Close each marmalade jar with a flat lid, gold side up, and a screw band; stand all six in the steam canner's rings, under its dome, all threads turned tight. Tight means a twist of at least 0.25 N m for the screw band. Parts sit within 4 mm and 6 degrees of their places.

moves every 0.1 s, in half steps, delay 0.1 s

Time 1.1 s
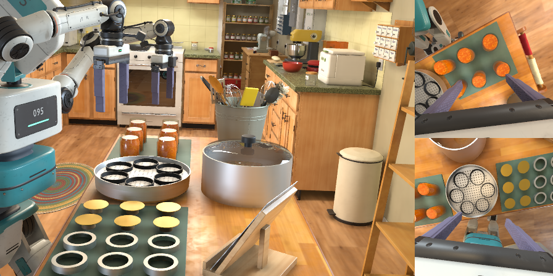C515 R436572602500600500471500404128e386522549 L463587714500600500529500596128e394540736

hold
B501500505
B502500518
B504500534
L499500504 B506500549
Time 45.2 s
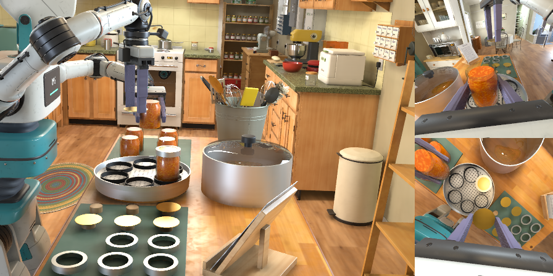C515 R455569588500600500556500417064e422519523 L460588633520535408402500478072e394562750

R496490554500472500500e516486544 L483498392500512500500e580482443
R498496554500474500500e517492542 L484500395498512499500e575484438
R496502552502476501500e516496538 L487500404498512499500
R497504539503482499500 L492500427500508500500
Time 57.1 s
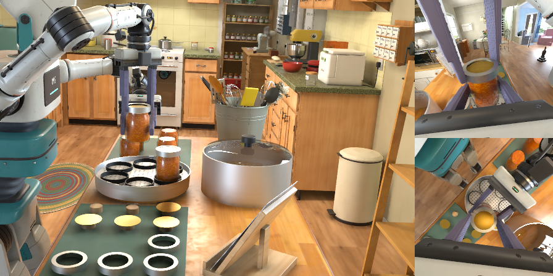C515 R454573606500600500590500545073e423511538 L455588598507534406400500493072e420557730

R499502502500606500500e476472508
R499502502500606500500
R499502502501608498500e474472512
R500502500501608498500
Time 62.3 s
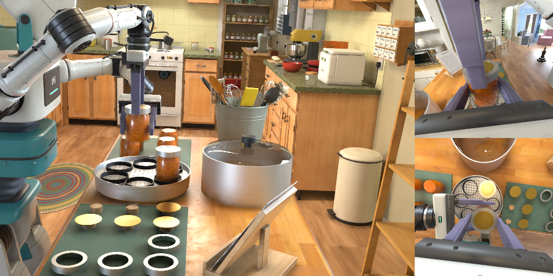C515 R454574606500600499481499402073e424512537 L454588598507534406400500493072e420557729

R500500500501600498500
R499500502501598498500e476474508
R499502502500598500500
R499500502500600500500e474472512
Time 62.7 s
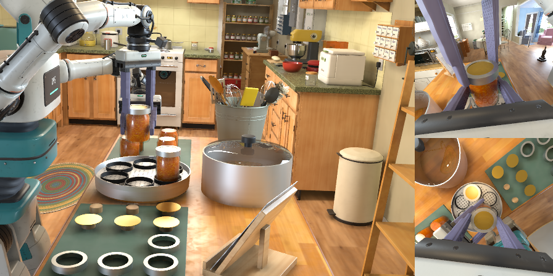C515 R454575606500600500418500442073e419507539 L455588598507534406400500493072e420557729

R500500500501596498500
R500500500501578498500
R500500500500556500500
R500500500500534500500
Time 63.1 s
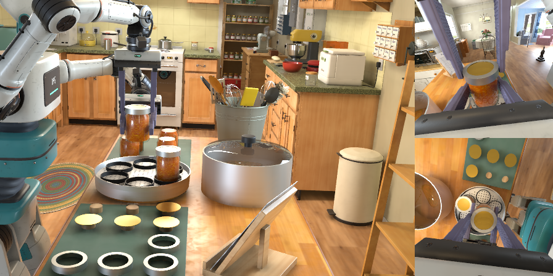C515 R454574606500600500400500501074e416503541 L454588598505534406400500495072e420558729

R501500498 L502500501500494500500
L501498503500494500500
R500500500500504500500
hold
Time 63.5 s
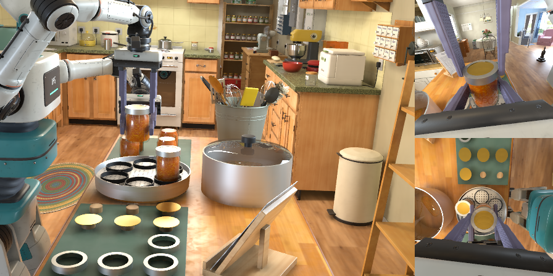C515 R454575606500600500401500511072e415503541 L454588597507534406400500493072e420556729

hold
L502500501500500500537
hold
hold
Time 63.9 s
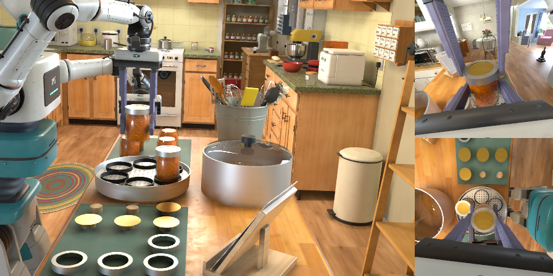C515 R454575606500600500401500512072e415503542 L454588598506534406400500494072e420557729

hold
hold
hold
L497500503
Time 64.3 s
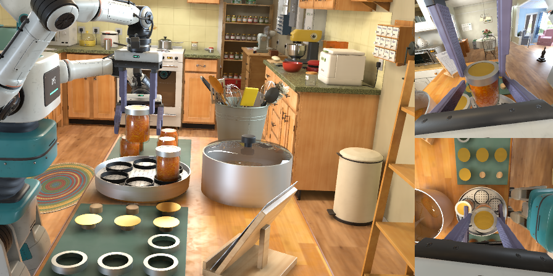C515 R454575606500600500401500512072e415503542 L455588598506534406400500493109e420557729

L497496514
L497490531
L496480558
R501496503500498500500 L492474582500498500500
